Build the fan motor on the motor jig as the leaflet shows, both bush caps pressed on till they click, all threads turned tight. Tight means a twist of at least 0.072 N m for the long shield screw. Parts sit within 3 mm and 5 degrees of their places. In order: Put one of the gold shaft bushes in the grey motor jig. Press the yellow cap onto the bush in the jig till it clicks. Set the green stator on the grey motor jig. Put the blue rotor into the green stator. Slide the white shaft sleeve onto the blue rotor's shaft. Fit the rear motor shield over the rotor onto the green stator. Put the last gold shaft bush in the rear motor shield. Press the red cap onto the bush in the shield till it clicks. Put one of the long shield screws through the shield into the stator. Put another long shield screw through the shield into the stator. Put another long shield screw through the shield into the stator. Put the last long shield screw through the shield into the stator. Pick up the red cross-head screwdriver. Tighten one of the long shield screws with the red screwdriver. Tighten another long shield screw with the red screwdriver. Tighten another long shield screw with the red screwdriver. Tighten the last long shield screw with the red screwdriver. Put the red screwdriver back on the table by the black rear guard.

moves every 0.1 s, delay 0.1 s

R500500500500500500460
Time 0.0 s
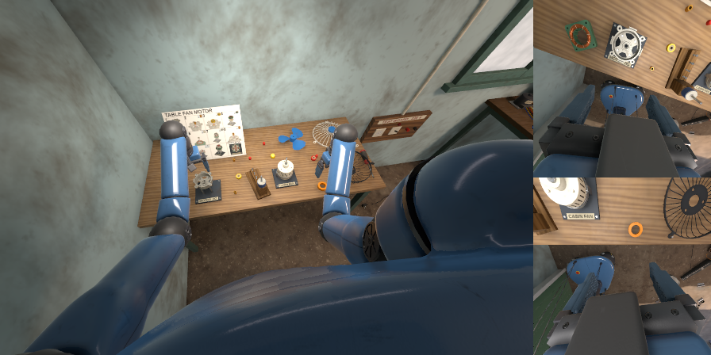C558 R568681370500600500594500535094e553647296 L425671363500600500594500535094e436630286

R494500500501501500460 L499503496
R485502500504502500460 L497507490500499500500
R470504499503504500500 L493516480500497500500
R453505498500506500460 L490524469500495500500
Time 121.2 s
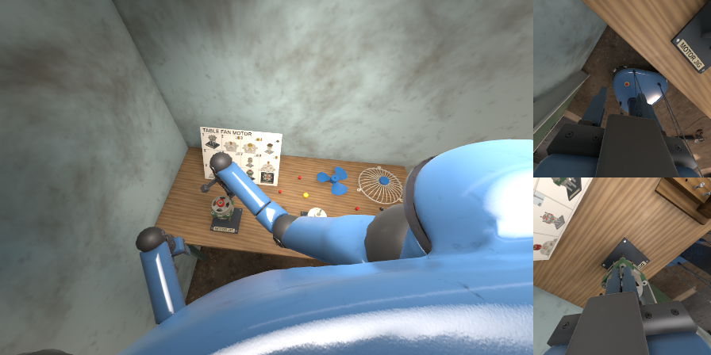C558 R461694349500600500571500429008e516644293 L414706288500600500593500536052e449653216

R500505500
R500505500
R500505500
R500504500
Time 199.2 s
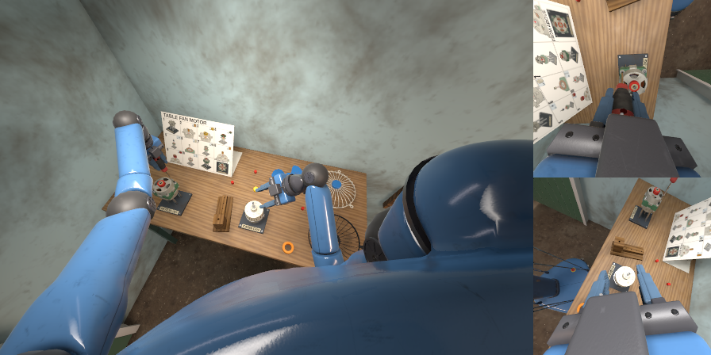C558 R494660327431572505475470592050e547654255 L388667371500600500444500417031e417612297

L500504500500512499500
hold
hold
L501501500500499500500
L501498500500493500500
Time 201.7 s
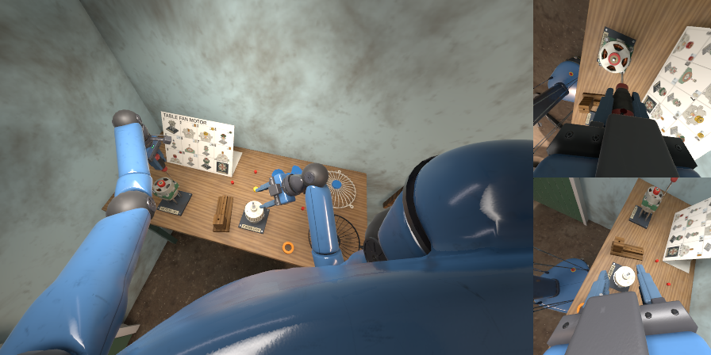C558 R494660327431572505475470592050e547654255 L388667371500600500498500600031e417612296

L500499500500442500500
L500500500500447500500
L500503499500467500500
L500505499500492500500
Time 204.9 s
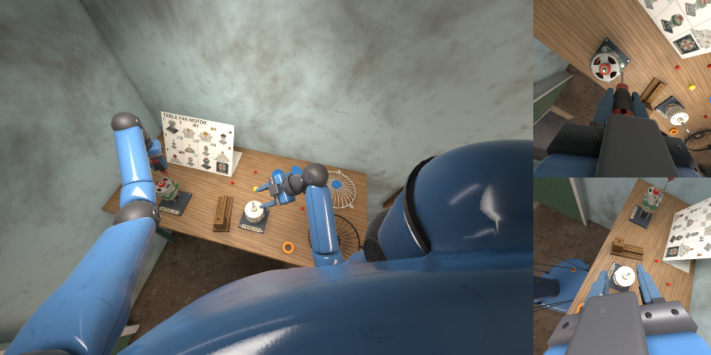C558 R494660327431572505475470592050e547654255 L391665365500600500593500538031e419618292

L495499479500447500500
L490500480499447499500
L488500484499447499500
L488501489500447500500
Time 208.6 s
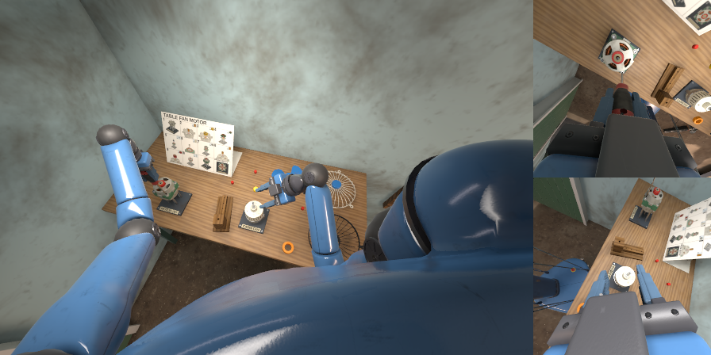C558 R494660327431572505475470592050e547654255 L384666354500600500600500500031e417627284

L500504500500556500500
L500504500500556500500
L500504500500555499500
L500504500500556499500
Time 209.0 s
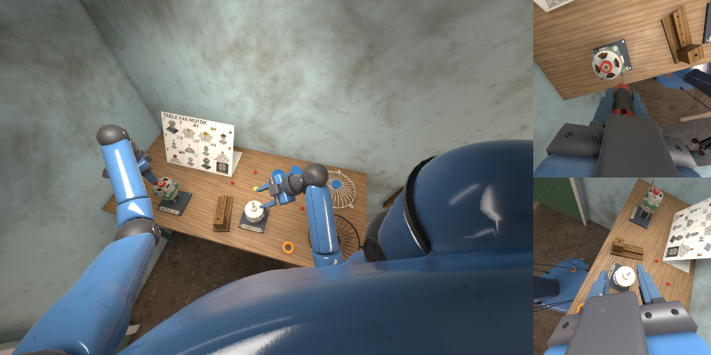C558 R494660327431572505475470592050e547654255 L384666354499600500574500433031e417627284

L500504500500556499500
L500504500500556499500
L500504500500556499500
L500504500500556500500
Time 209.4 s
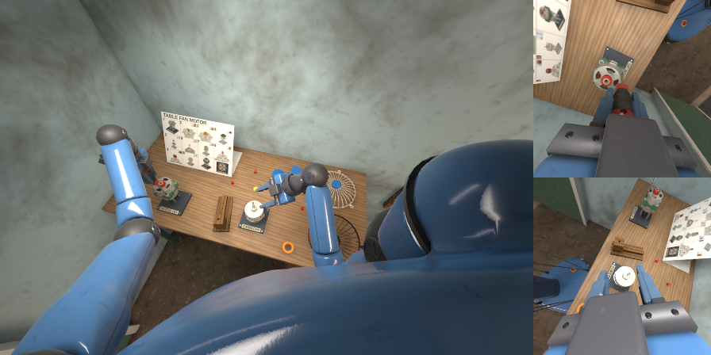C558 R494660327431572505475470592050e547654255 L384666354500600500488500401031e417627284

L500503500500551500500
L500503500500532500500
hold
hold
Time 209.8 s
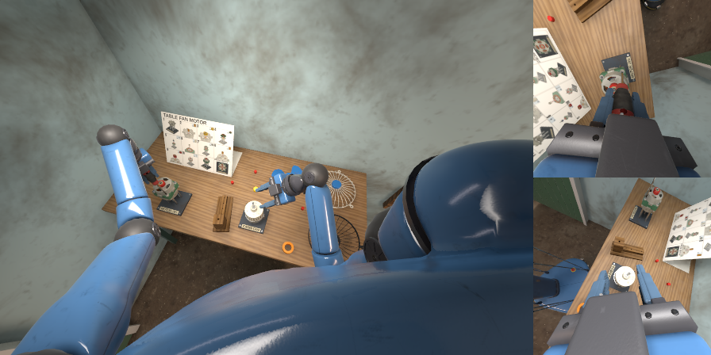C558 R494660327431572505475470592050e547654255 L384667354499600500434499425031e417627284

hold
L500499500500498499500
L500496500500492499500
L500496500500473500500
L500497499500453500500
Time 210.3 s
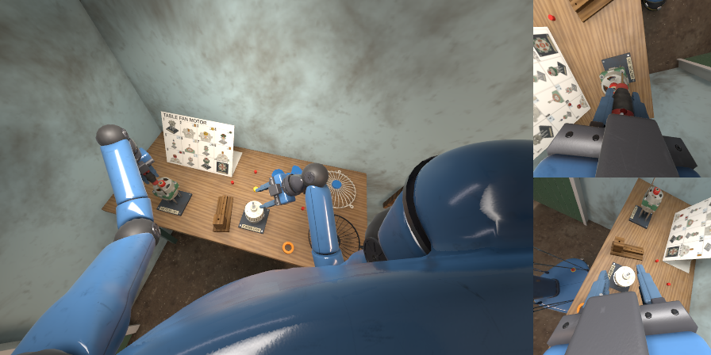C558 R494660327431572505475470592050e547654255 L384666354500600500436500423031e417627284

L501498499500444500500
L501499499500442500500
L500500500500442500500
L500500500500442500500
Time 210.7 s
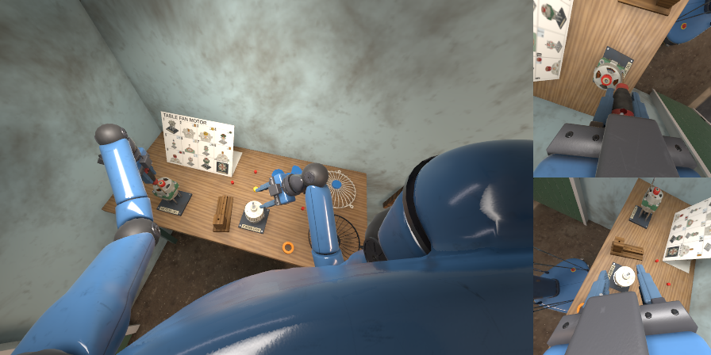C558 R494660327431572505475470592050e547654255 L384666354500600500513500401031e417627284

L500499500500443500500
L500500499500443500500
L501500499500442500500
L501499500500442500500
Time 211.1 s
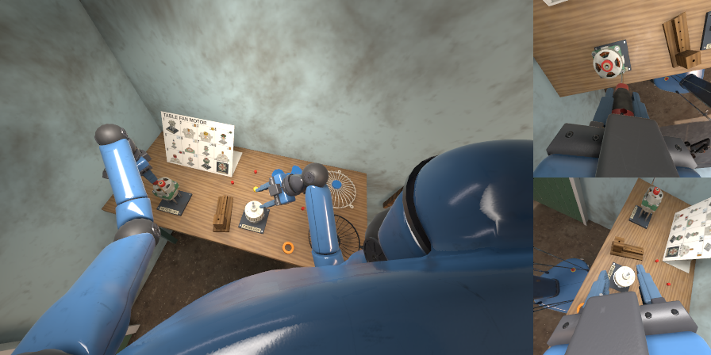C558 R494660327431573505475470592050e548654254 L384666353500600500585500447031e417627283

L500499500500442500500
L500499500500442500500
L500500500500443500500
L500500500500443500500
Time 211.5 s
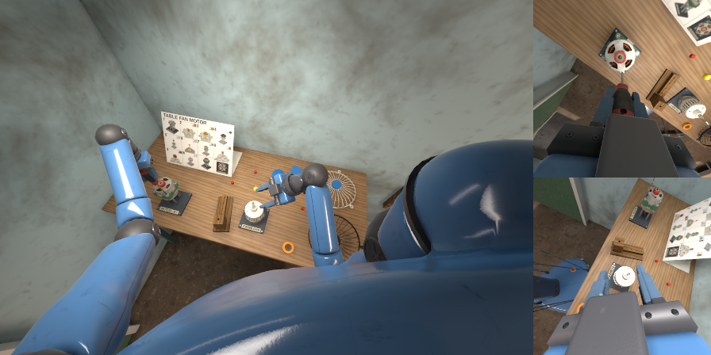C558 R494660327431572505475470592050e547654255 L384666354500600500597500522031e417627284

L500499500500442500500
L501499500500442500500
L501499500500443500500
L500499500500442500500
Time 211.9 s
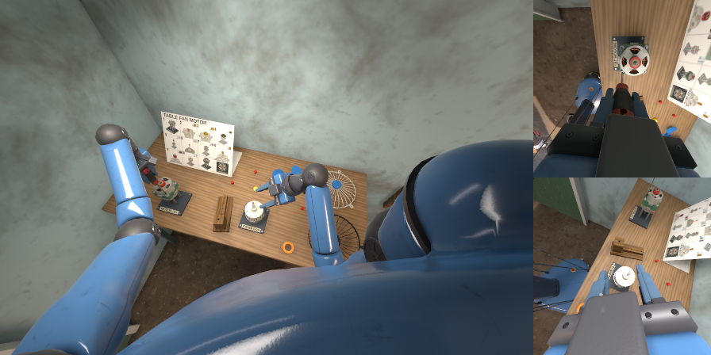C558 R494660327431572505475470592050e547654255 L384666354500600500544500590031e417627284

L500499500500442500500
L500500500500442500500
L500500500500442500500
L500500499500446500500
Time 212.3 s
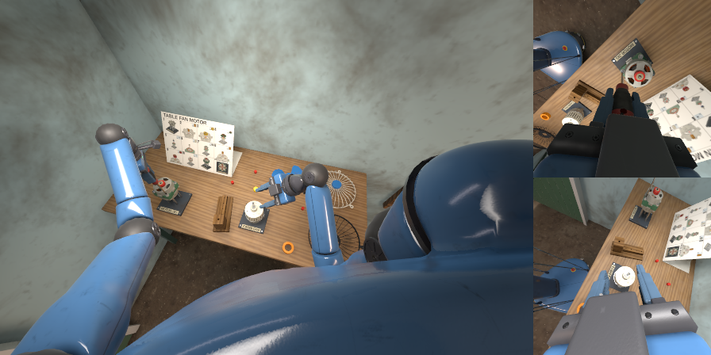C558 R494660327431572505475470592050e547654255 L384666354500600499448501586031e417626284

L500502499500467500500
L500505500500493500500
L500504500500523500500
L501504499500547500500
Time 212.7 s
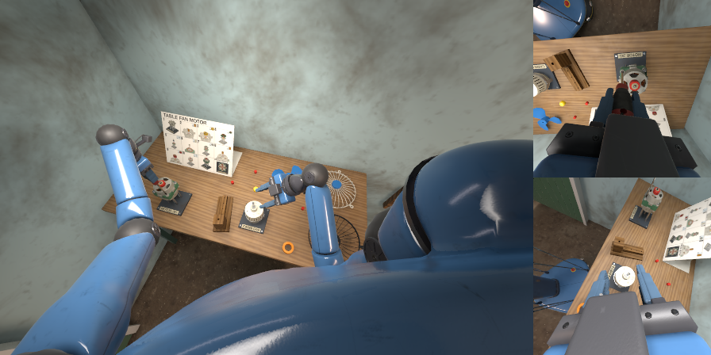C558 R494660327431572505475470592050e547654255 L384666354500600500414500551031e417627284

L501503500500557500500
L500503500500559499500
L500503500500559499500
L500503500500559499500
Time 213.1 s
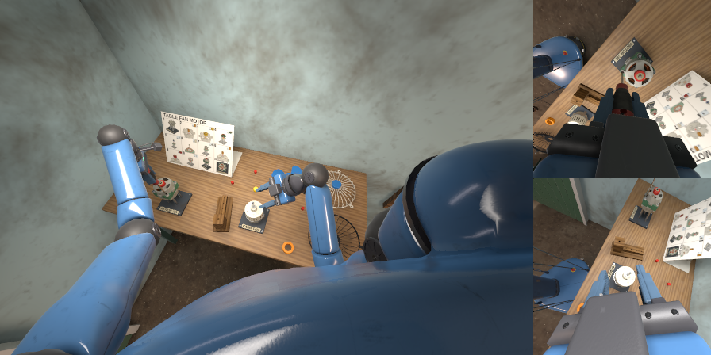C558 R494660327431572505475470592050e547654255 L384667354500600500476500597031e417627284

L500503500500559500500
L500503500500560500500
L500503500500560500500
L500503500500559499500
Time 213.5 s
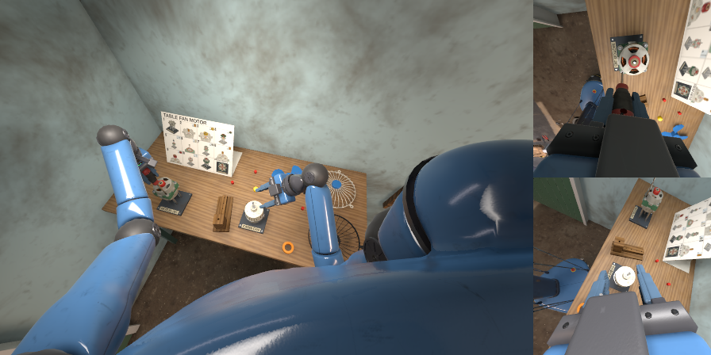C558 R494660327431572505475470592050e547654255 L384667354500600500551500586031e417627284

L500503500500558499500
L500503500500559500500
L500503500500560500500
L500503500500560500500
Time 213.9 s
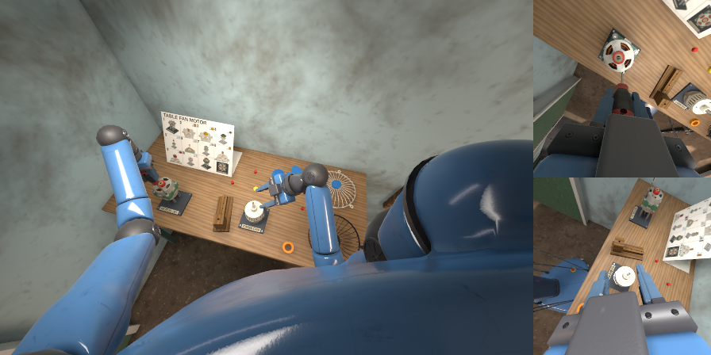C558 R494660327431572505475470592050e547654255 L384667354500600500600500503031e417627284

L500503500500559499500
L500503500500559499500
L500503500500559500500
L500503500500559500500
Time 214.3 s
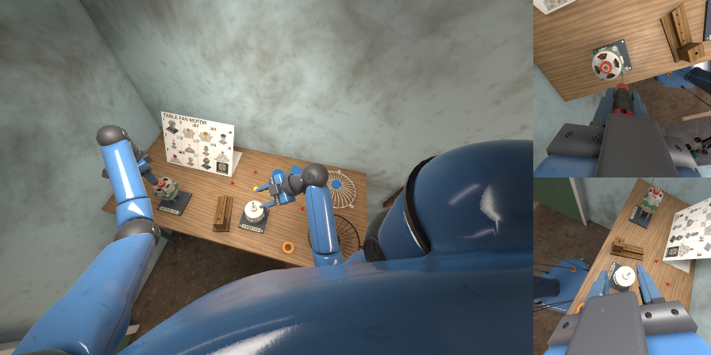C558 R494660327431572505475470592050e547654255 L384667354500600500572500431031e417627284

L500503500500559500500
L500503500500559499500
L500503500500559499500
L500503500500555500500
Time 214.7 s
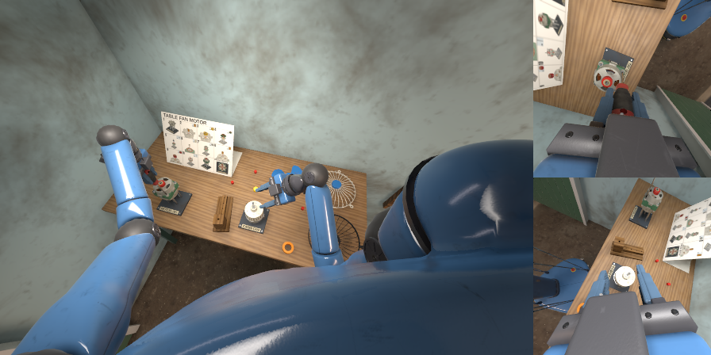C558 R494660327431572505475470592050e547654255 L384667354500600500480500402031e417627284

L500503500500534500500
L500503500500512500500
hold
hold
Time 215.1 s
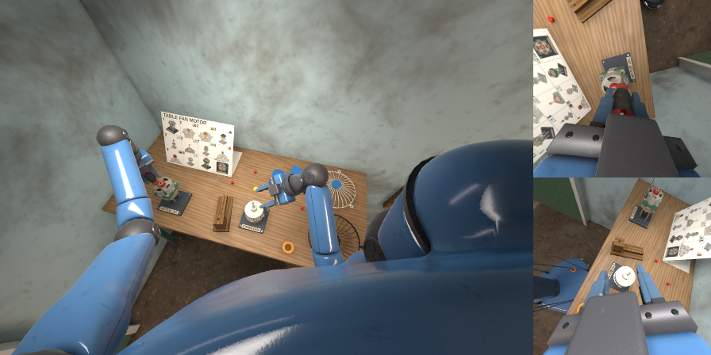C558 R494660327431572505475470592050e547654255 L384667354500600500434500425031e417627284

L500500500500498499500
L500497500500493499500
L500496500500473500500
L501497500500452500500
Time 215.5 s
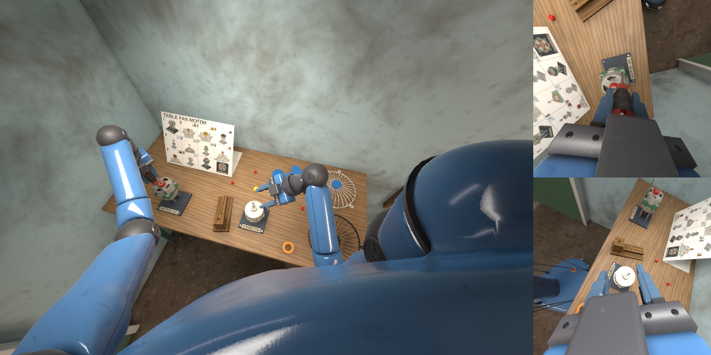C558 R494660327431573505475470592050e548654255 L384667354500600500438500422031e417627283

L501498499500444500500
L501499499500443500500
L500499499500442500500
L500500500500442500500
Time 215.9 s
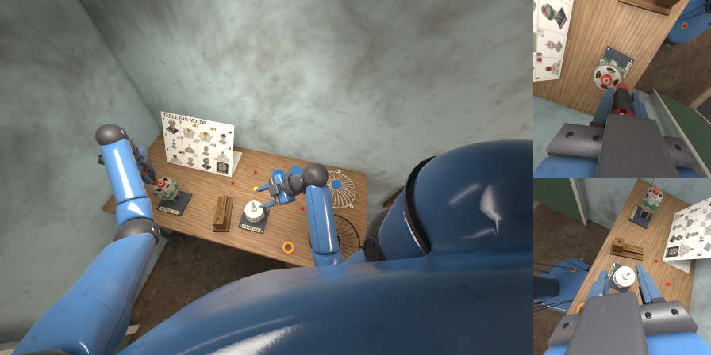C558 R494660327431572505475470592050e547654255 L384666354500600500513500401031e417627284

L500500500500442500500
L500500500499443500500
L500499500500443500500
L501499500500442500500
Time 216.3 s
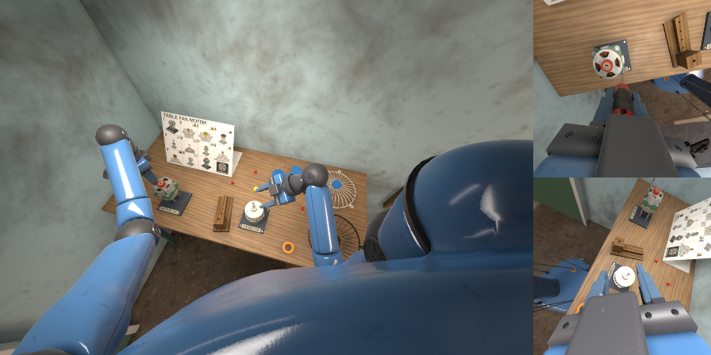C558 R494660327431573505475470592050e548654255 L384666353500600500585500447031e417627284

L501499499500442500500
L500499499500442500500
L500500500500442500500
L500500500500442500500
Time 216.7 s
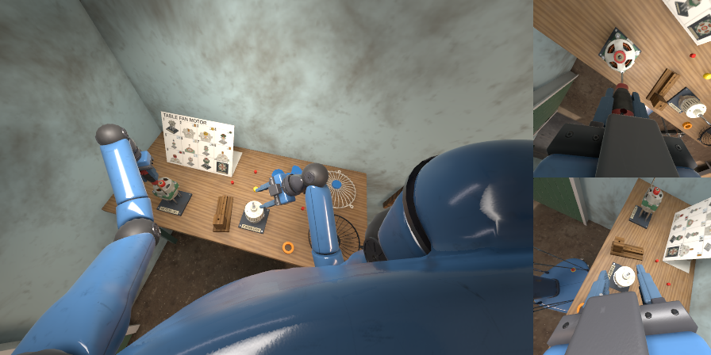C558 R494660327431572505475470592050e547654255 L384666353500600500594500533031e417627284

L501499500500443500500
L501499500500443500500
L500499500500442500500
L500499500500442500500
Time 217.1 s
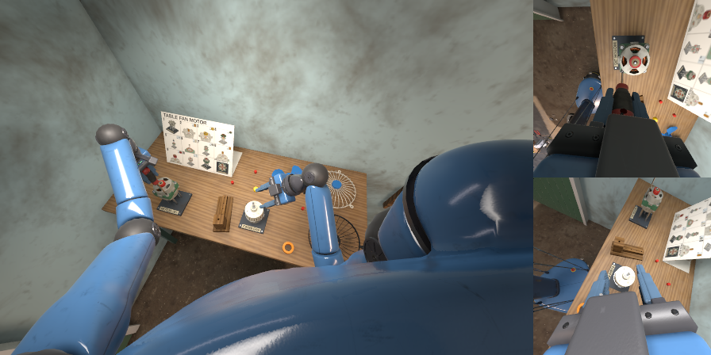C558 R494660327431572505475470592050e547654255 L384666354500600500534500594031e417627284

L500500500500442500500
L500500500500442501500
L500499500500442501500
L500500500500447500500
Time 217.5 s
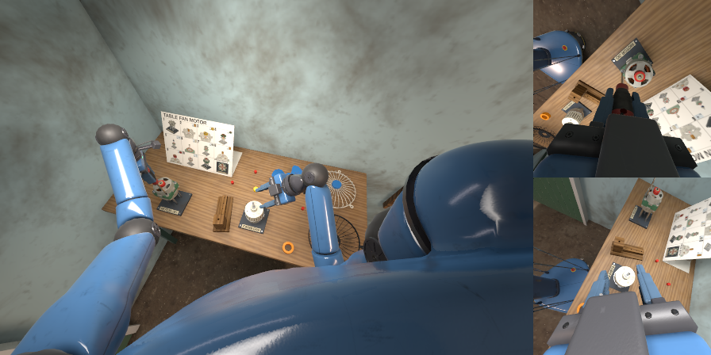C558 R494660327431572505475470592050e547654255 L384666354500600500448500586031e417627284

L500503500500467500500
L500505499500493500500
L501504499500523500500
L500504499500547499500
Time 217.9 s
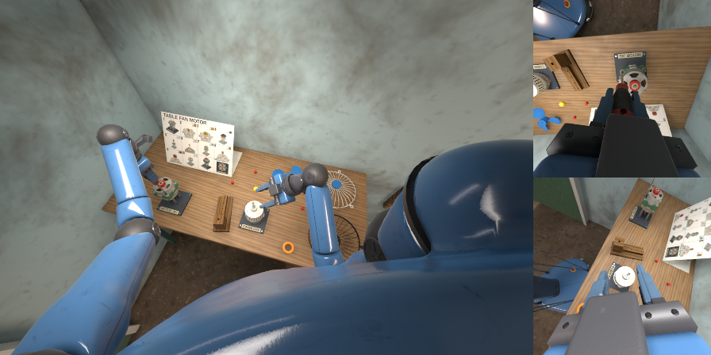C558 R494660327431572505475470592050e547654255 L384667354500600500414500551031e417627284

L500504500500557499500
L500503500500559499500
L501503500500559500500
L501503500500559500500
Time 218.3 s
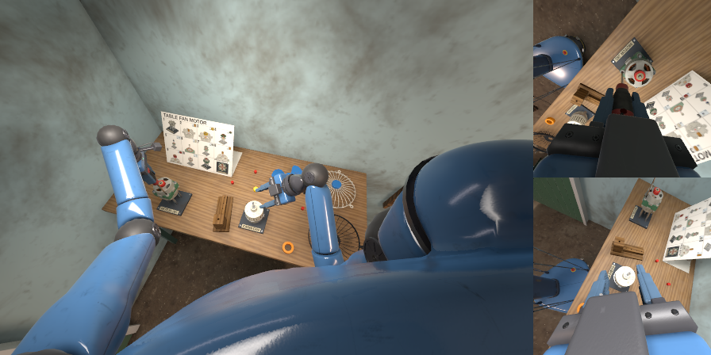C558 R494660327431572505475470592050e547654255 L384667354500600500475500597031e417627284

L500503500500559499500
L500503500500560499500
L500503500500560500500
L500503500500559500500
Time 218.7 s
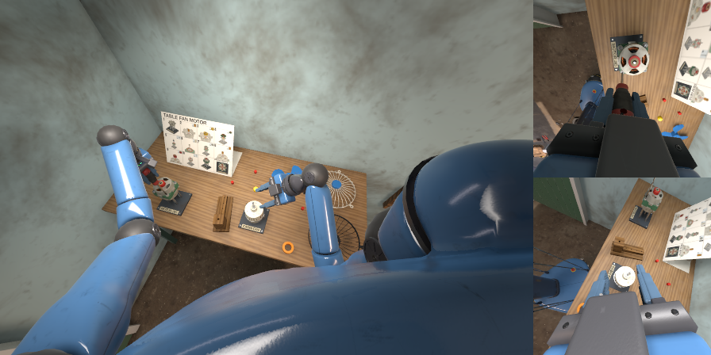C558 R494660327431572505475470592050e547654255 L384667354500600500561500580031e417627284

L500503500500559499500
L500503500500559499500
L500503500500559500500
L500503500500560500500
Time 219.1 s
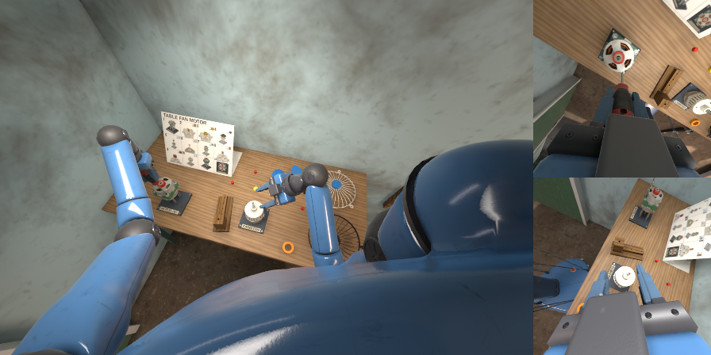C558 R494660327431572505475470592050e547654255 L384667354500600500600500503031e417627284

L500503500500559500500
L500504500500559499500
L500504500500559499500
L500504500500560500500
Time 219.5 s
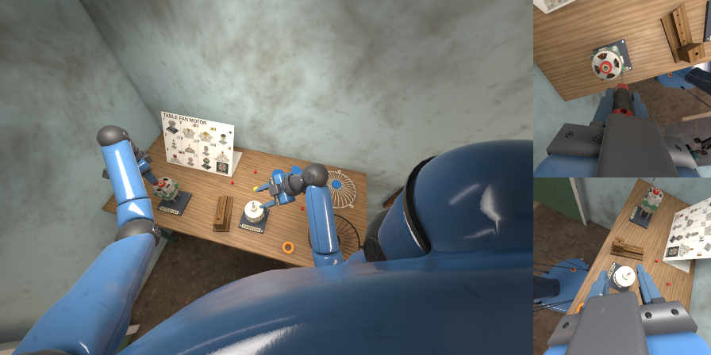C558 R494660327431572505475470592050e547654255 L384667354500600500564500424031e417627284

L500504501500560500500
L500504501500559499500
L500504500500559499500
L500504500500555500500
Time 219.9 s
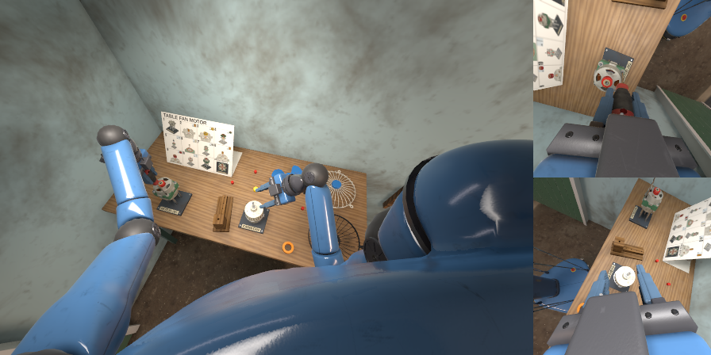C558 R494660327431572505475470592050e547654255 L384667354500600500480500402031e417627284

L501504500500534500500
L500504500500513500500
L500504500500503499500
hold
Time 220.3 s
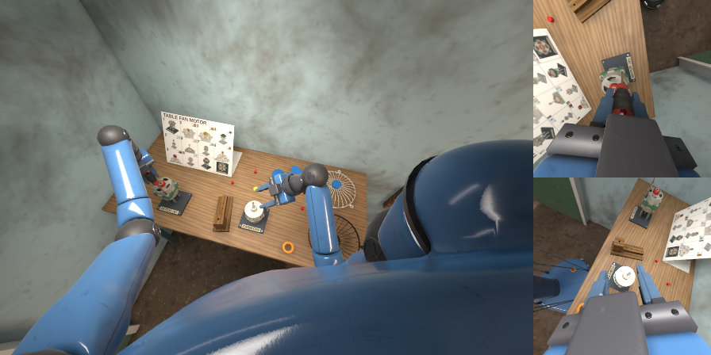C558 R494660327431572505475470592050e547654255 L384667354499600500434499425031e417627284

L500503500
L500500500500498500500
L500497500500492500500
L500497500500473500500
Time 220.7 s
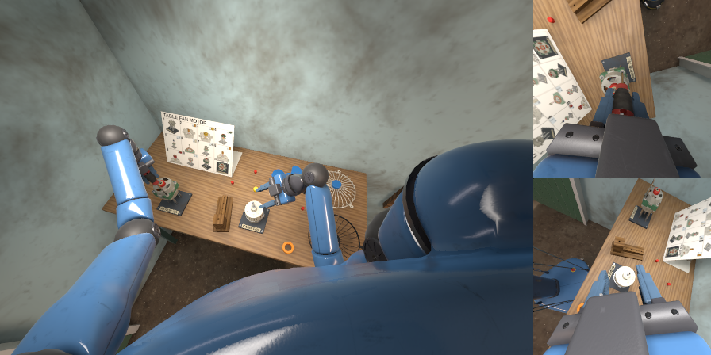C558 R494660327431572505475470592050e547654255 L384667354500600500435500424031e417627284

L500497500500453500500
L501499499500444500500
L501499499500443500500
L500499499500443500500
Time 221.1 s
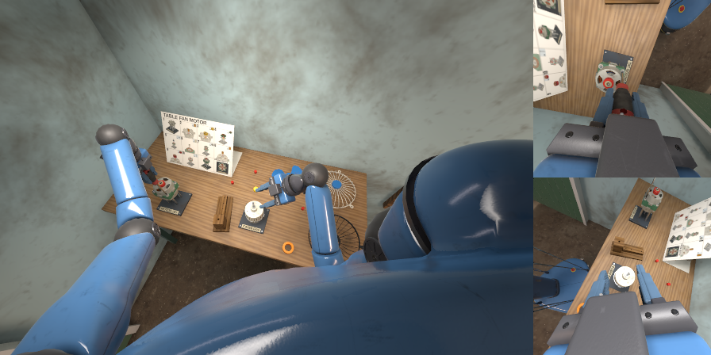C558 R494660327431572505475470592050e547654255 L384666354500600500491500400031e417627284

L500499500500442500500
L500500500500442500500
L500500500500442500500
L501500499500442500500
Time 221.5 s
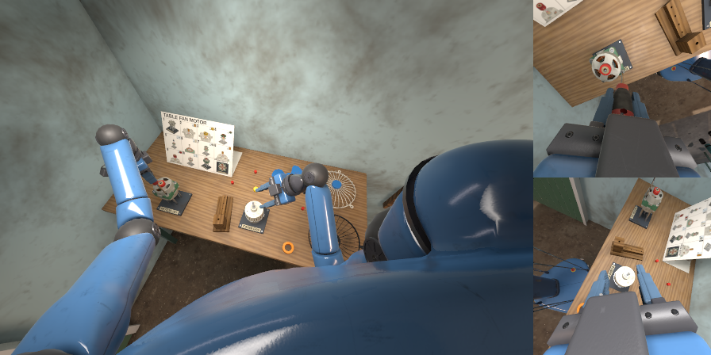C558 R494660327431572505475470592050e547654255 L384666354500600500571500430031e417627283

L501499499500443500500
L501499500500443500500
L500499500500442500500
L500500500500442500500
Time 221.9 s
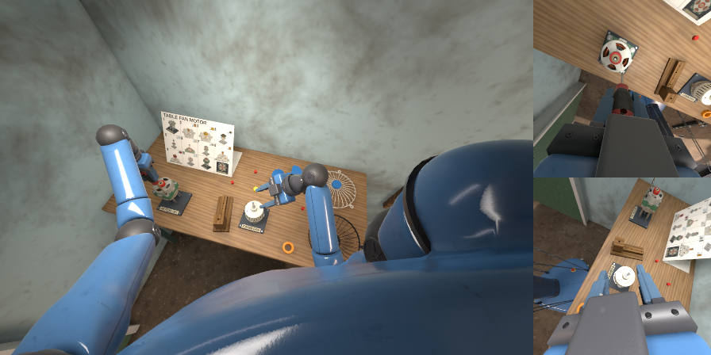C558 R494660327431572505475470592050e547654255 L384666353500600500600500500031e417627283

L500500500500443500500
L500499500500442500500
L500499500500442500500
L500499500500443500500
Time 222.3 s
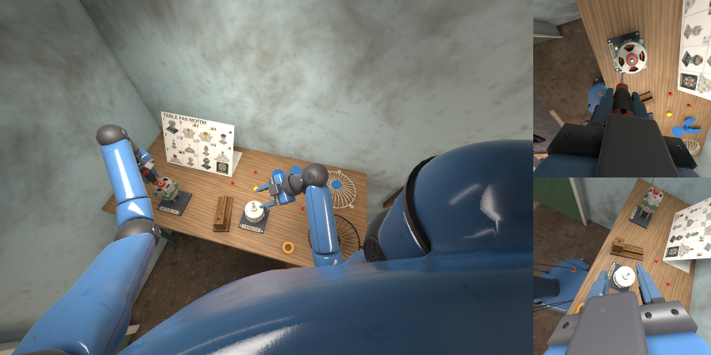C558 R494660327431572505475470592050e547654255 L384666354500600500554500584031e417627284

L500499500500442500500
L500499500500442500500
L500500500500443500500
L500500500500442500500
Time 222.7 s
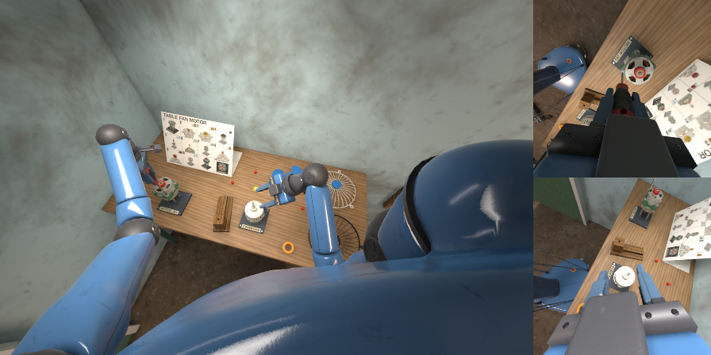C558 R494660327431572505475470592050e547654255 L384666354500600500469500595031e417627284

L500500500500446501500
L500503499500467501500
L501505499500493500500
L501505500500523500500
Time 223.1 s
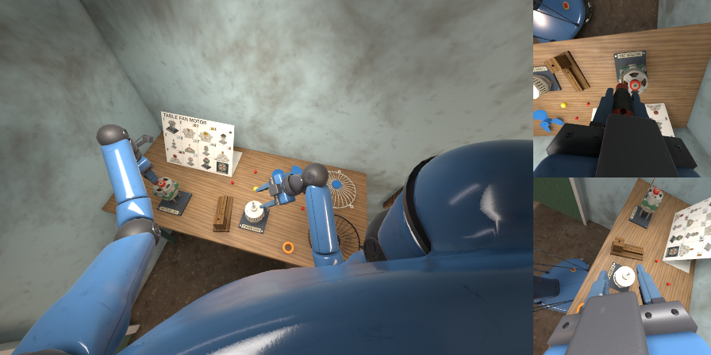C558 R494660327431572505475470592050e547654255 L384667354500600500413500550031e417627284

L500505500500548499500
L500504500500557499500
L500504500500559499500
L500504500500559500500
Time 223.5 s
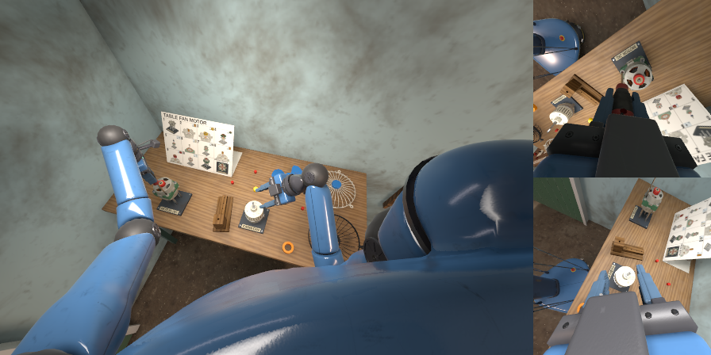C558 R494660327431572505475470592050e547654255 L384667354500600500455500589031e417627284

L500504500500559500500
L500504500500560500500
L500504500500560499500
L500504500500559499500
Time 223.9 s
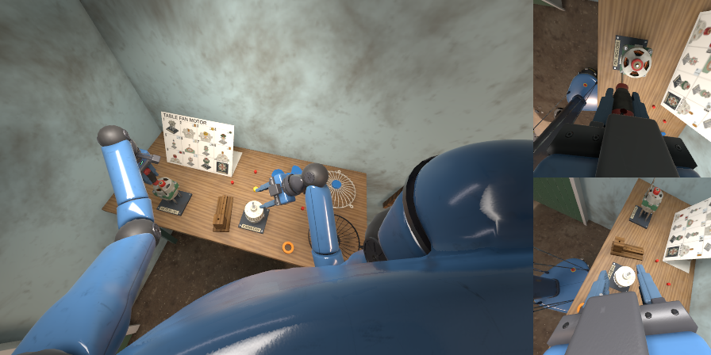C558 R494660327431572505475470592050e547654255 L384667354500600500541500591031e417627284

L500504500500559500500
L500504500500559500500
L500504500500559500500
L500504500500560500500
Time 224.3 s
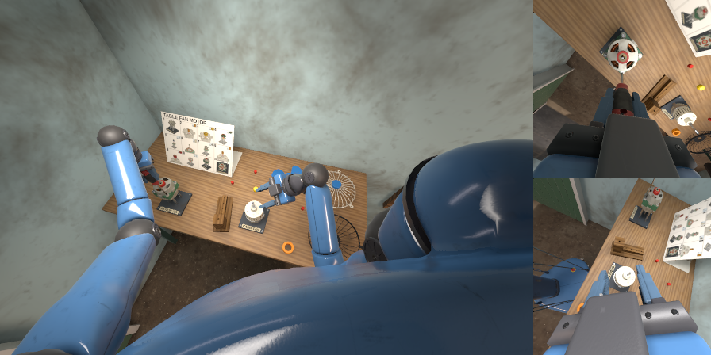C558 R494660327431572505475470592050e547654255 L384667354500600500597500525031e417627284

L500504500500560499500
L500504500500559499500
L500504500500559500500
L500504501500560500500
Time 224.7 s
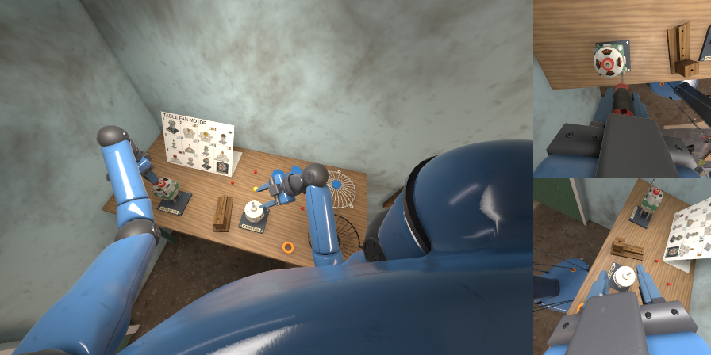C558 R494660327431572505475470592050e547654255 L384667354500600500586500449031e417627284

L500504501500560500500
L500504501500559499500
L500504500500559499500
L500504500500560499500
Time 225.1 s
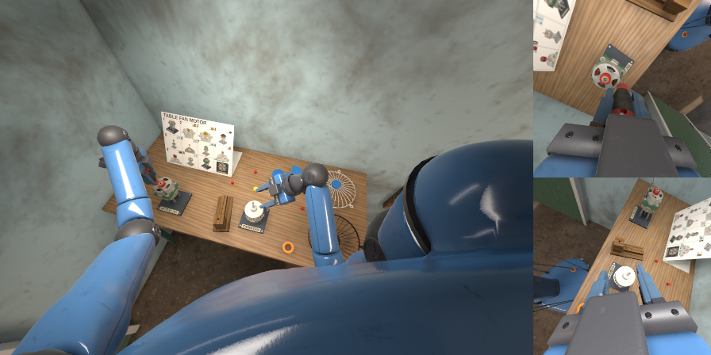C558 R494660327431572505475470592050e547654255 L384667354500600500503500400031e417627284

L500504500500556500500
L501504500500534500500
L500504500500512500500
L500504500
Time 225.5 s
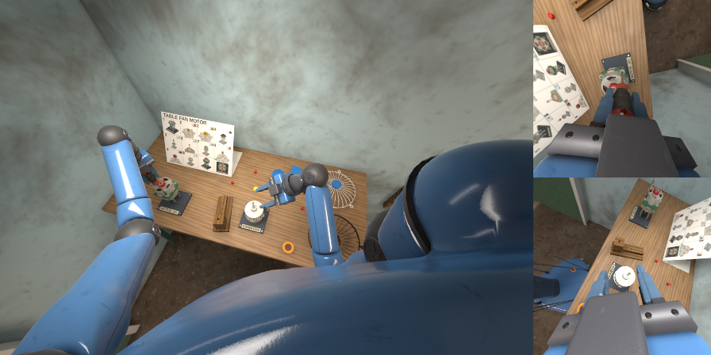C558 R494660327431572505475470592050e547654255 L384667354499600500435500424031e417627284

L500504500500501499500
hold
hold
L500501500500498499500
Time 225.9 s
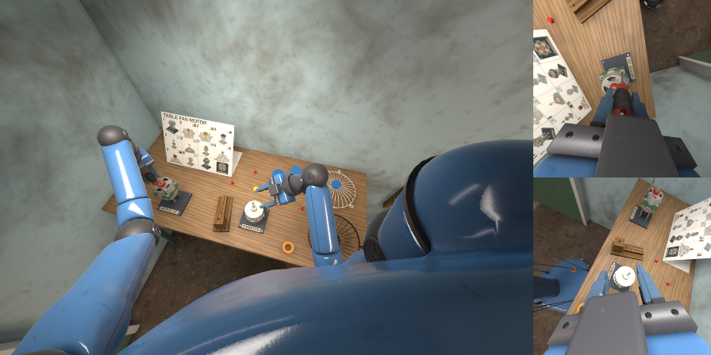C558 R494660327431572505475470592050e547654255 L384667354500600500434500425031e417627284

L500498500500492500500
L500497500500473500500
L500497500500453500500
L501498499500444500500
